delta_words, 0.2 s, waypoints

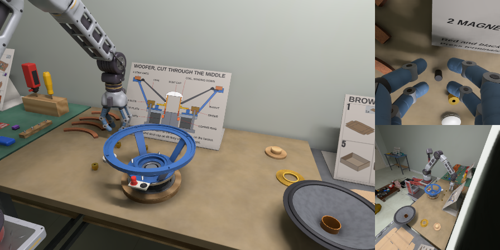R -260 440 837, -1 100 -4, 99 0 -11, 26, tips 19 -21 147, 18 21 146, -18 21 146, -18 -21 146. Base. Camera 488, 2 45 89, 100 -5 0

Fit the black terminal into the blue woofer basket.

R left 1 down 3 away 1 tipaway 0 close 1t500500500i500500500m500500500r500500500 B500500500
